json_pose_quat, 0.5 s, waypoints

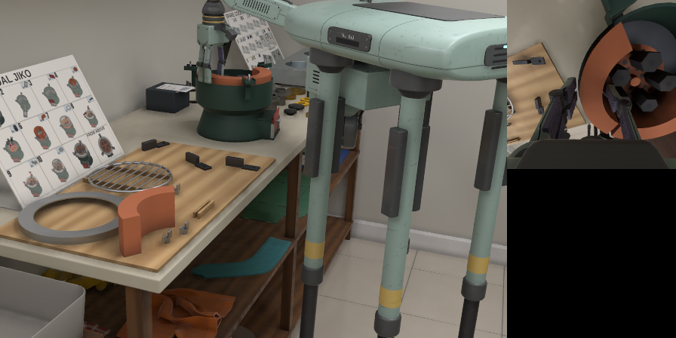R 710 61 192, 0 0 -100, 26 -97 0, 51. Base. Camera -934 1023 606, 78 -53 -35, -55 -83 3
{"arm": {"position": [0.710, 0.061, 0.192], "rotation": [0.001, -0.992, -0.129, -0.001], "gripper": 0.051}, "base": [0.000, 0.000, 0.000]}

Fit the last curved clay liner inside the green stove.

{"arm": {"position": [0.682, 0.087, 0.222], "rotation": [0.001, -0.984, -0.180, 0.000]}}
